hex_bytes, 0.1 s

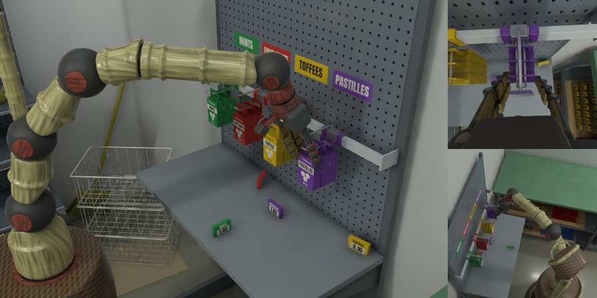R 186 629 1034, 35 91 23, 56 0 -83, 57. Base. Camera 924, -2 51 86, 100 4 0

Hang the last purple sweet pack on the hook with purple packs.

8008008008008008007A2800800800
